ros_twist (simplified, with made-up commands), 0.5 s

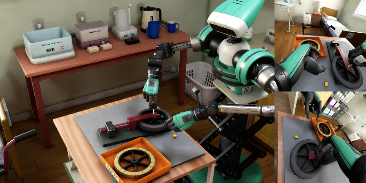R 523 40 155, 0 1 -100, 53 85 1, 27, tips 15 26 124, 24 69 125, 6 69 125, -10 43 56, -22 42 51. L 512 222 164, 20 -71 -67, -96 -28 0, 24, tips 15 -20 124, 16 -74 125, 7 -44 74, -10 -40 66, -22 -39 60. Base. Camera 1032 1345 1053, -26 -82 -50, -95 32 -2

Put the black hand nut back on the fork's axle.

right_twist: {linear: {x: 0.001, y: -0.001, z: -0.016}, angular: {x: 0.00, y: 0.00, z: 0.00}}
right_gripper: {position: 0.013}
right_thumb: {thumb_x: -0.001, thumb_y: 0.000, thumb_z: 0.000}
right_index: {index_x: 0.000, index_y: 0.000, index_z: 0.000}
right_middle: {middle_x: 0.002, middle_y: -0.001, middle_z: 0.001}
right_ring: {ring_x: 0.000, ring_y: 0.000, ring_z: 0.000}
right_little: {little_x: 0.000, little_y: 0.000, little_z: 0.000}
left_twist: {linear: {x: 0.000, y: 0.000, z: 0.000}, angular: {x: 0.00, y: 0.00, z: 0.00}}
left_gripper: {position: 0.024}
left_thumb: {thumb_x: 0.000, thumb_y: 0.000, thumb_z: 0.000}
left_index: {index_x: 0.000, index_y: 0.000, index_z: 0.000}
left_middle: {middle_x: 0.000, middle_y: 0.000, middle_z: 0.000}
left_ring: {ring_x: 0.000, ring_y: 0.000, ring_z: 0.000}
left_little: {little_x: 0.000, little_y: 0.000, little_z: 0.000}
cmd_vel: {linear: {x: 0.000, y: 0.000}, angular: {z: 0.000}}
